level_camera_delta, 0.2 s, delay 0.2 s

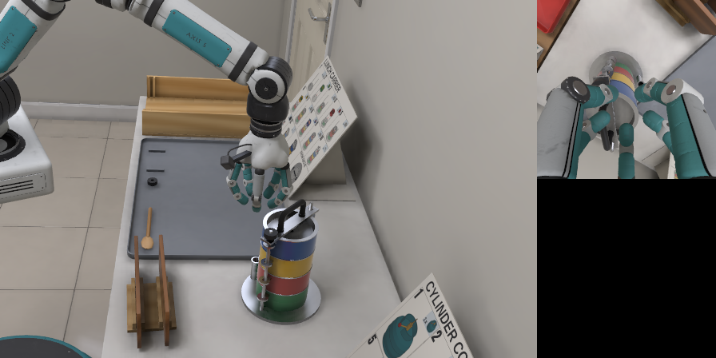R 48 715 1065, 0 100 0, 11 0 99, 39, tips 0 -28 146, 27 -8 146, 17 23 146, -15 21 145, -27 -9 146. Base. Camera 997, 5 53 85, 100 -9 0

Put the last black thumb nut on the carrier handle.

R433506579500520500502t500500500i500500500m500500500r499501500l500500500 B500500500
